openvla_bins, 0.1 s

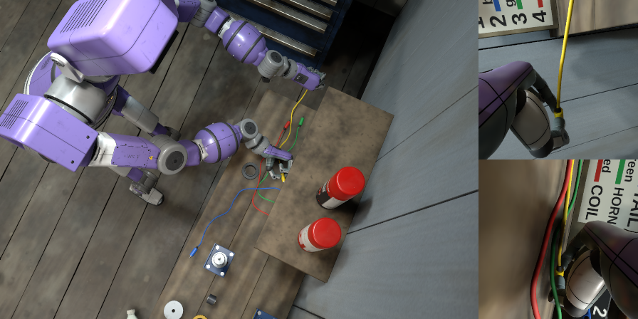R 151 67 1356, 18 95 27, 97 -21 9, 1, tips 17 35 107, 18 58 108, 7 44 67, -10 40 59. L 288 -300 1423, 64 -38 67, -64 -74 19, 2, tips 17 -33 107, 19 -55 109, 6 -45 62, -11 -43 56. Base. Camera 1320, 3 -28 -96

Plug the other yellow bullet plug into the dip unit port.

128 128 127 128 128 128 0 128 128 128 128 128 128 128 128 128 128 128 128 127 129 128 128 128 128 0 128 128 128 128 128 128 128 128 128 128 128 128 128 128 128
